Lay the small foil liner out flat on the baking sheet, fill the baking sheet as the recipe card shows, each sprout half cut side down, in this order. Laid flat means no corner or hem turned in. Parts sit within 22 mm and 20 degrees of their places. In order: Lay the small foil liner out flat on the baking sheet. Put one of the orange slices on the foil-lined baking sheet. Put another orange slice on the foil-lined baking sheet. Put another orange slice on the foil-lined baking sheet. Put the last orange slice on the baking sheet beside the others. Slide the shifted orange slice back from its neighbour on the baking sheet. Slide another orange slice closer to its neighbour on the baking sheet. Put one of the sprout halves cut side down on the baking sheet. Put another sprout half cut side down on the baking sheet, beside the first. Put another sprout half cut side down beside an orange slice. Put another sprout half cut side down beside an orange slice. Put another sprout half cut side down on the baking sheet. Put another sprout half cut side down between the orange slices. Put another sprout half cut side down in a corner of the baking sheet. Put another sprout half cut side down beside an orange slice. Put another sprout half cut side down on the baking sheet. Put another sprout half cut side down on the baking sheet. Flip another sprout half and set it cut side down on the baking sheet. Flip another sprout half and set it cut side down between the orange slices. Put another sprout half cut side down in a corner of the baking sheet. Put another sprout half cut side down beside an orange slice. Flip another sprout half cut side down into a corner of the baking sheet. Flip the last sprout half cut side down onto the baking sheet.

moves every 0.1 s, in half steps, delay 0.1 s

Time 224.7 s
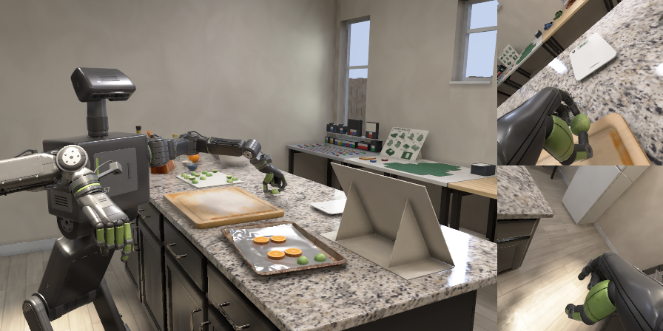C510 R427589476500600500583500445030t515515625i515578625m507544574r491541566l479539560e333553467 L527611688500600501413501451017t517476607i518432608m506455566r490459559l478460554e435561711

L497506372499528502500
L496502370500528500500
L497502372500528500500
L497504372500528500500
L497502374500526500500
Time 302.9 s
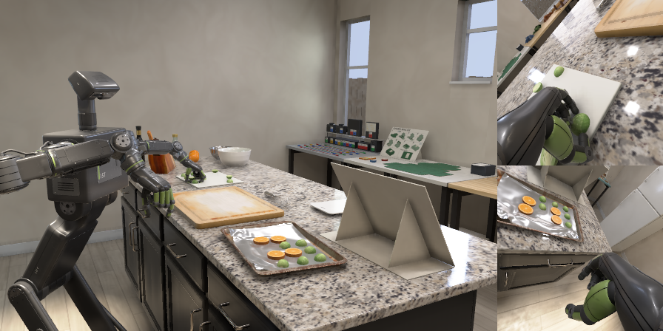C510 R435589552500600500597500476030t515515625i515578625m507544574r491541566l479539560e350553512 L425632827500600500400500497018t517477607i517430608m506457574r490460566l479461560e353572773

Lt499502500i500501499
Lt499502499i500503498m500500498r500500498l500499498
Lm500500497r500500497l501500497
Lt501497499i501504499m500500497
Lm500500497r500500497l501500497
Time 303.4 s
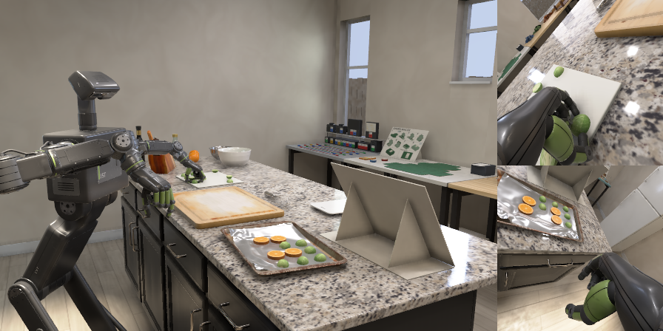C510 R435589552500600500597500476030t515515625i515578625m507544574r491541566l479539560e350553512 L425632827500600500400500497019t516478606i517433607m506457572r490460563l479461558e353573773

Lt501497499m500500497r500500497
Lm500500497l500499498
L501494498m500500497r500499498l500499498
L501474498
L501450489500502500500
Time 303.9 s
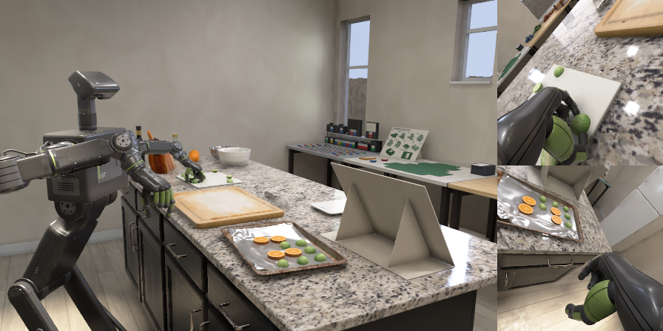C510 R435589552500600500597500476030t515515625i515578625m507544574r491541566l479539560e350553512 L425631827500600500400500497018t517477607i518432608m506456568r490459560l479460554e353572773

L511438457500508500500
L521438421500516500500
L531460396500522500500
L535484382500524500500
L539496374500528500500
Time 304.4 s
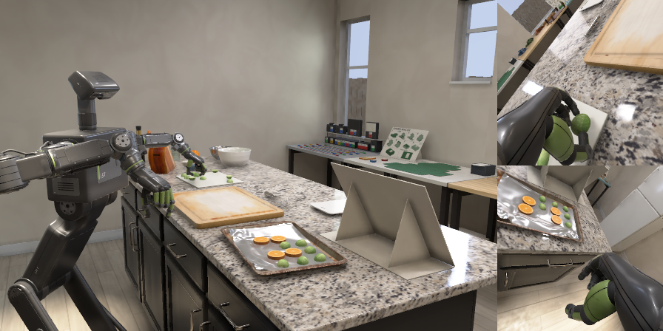C510 R435589552500600500597500476030t515515625i515578625m507544574r491541566l479539560e350553512 L431619806500600500401500513018t517477607i518432608m506456567r490459560l479460554e345567772

L537498375500530500500e493502498
L537498373498530501500e507502502
L537496373498532501500e516496506
L537496375500534500500e527494509
L537496375500534500500e536498510
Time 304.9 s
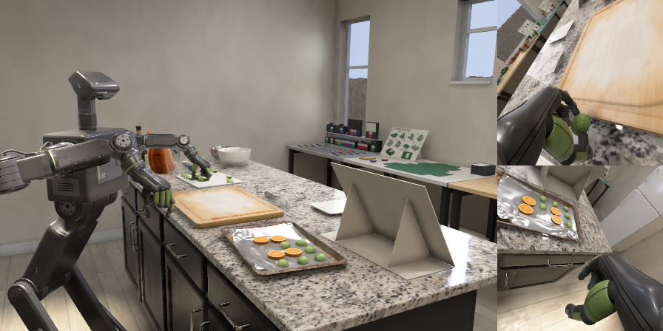C510 R435589552500600500597500476030t515515625i515578625m507544574r491541566l479539560e351553512 L441618775500600500408500538018t517477607i518432608m506456567r490459560l479460554e346566772

L540496376500534500500
L538498377498536501500
L537496375498536499500
L536496378499536498500
L536496378500536500500
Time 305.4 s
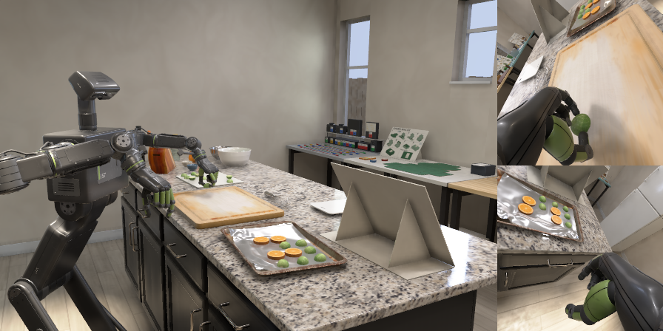C510 R435589552500600500597500476030t515515625i515578625m507544574r491541566l479539560e351553512 L451618742500600500425500566018t517477607i518432608m506456567r490459560l479460554e360564776

L534498380500536500500
L536496379500536500500
L536496378500536500500
L534496378498536499500
L534496378498536499500
